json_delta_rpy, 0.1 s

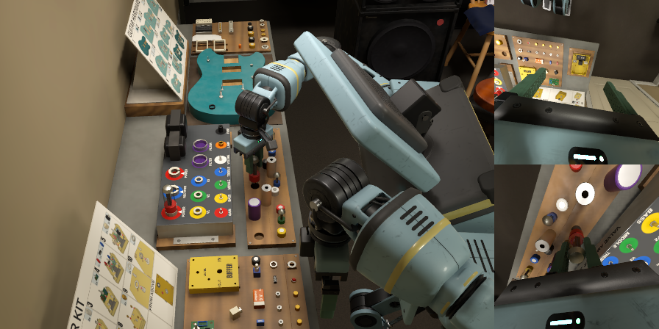R 456 -289 78, 0 0 -100, 65 76 0, 28. L 315 295 360, 0 0 -100, 0 100 0, 110. Base. Camera 404 811 1081, 5 -74 -67, -100 -5 -2

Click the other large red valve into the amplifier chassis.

{"right": {"position": {"x": 11.0, "y": 0.5, "z": 17.2}, "rotation": {"roll": 0.0, "pitch": 0.0, "yaw": -0.9}, "grip": 0.16}}
